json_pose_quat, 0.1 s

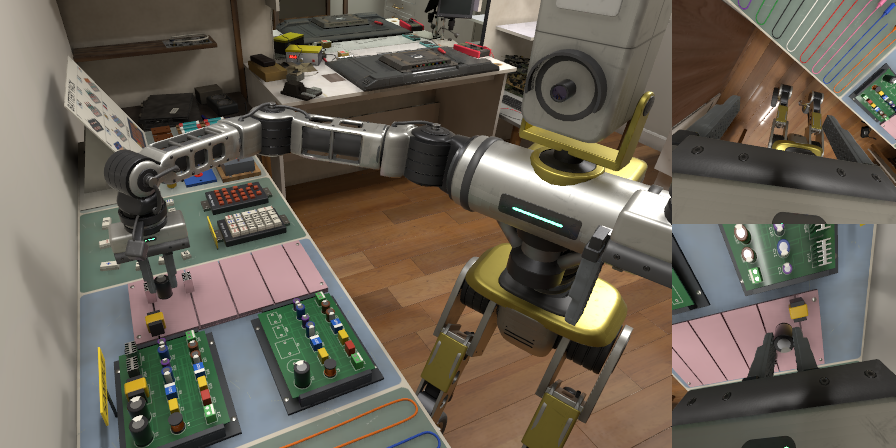R 477 -464 93, 0 0 -100, 91 -42 1, 23. L 361 180 327, 0 0 -100, 0 -100 0, 110. Base. Camera 742 162 639, -62 -54 -57, -66 75 0
{"right": {"position": [0.477, -0.464, 0.093], "rotation": [0.002, 0.843, 0.537, 0.001], "gripper": 0.023}, "left": {"position": [0.361, 0.180, 0.327], "rotation": [0.001, 1.000, 0.001, 0.000], "gripper": 0.110}, "base": [0.000, 0.000, 0.000]}

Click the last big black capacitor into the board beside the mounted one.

{"right": {"position": [0.463, -0.416, 0.096], "rotation": [0.000, 0.843, 0.537, 0.001], "gripper": 0.000}}
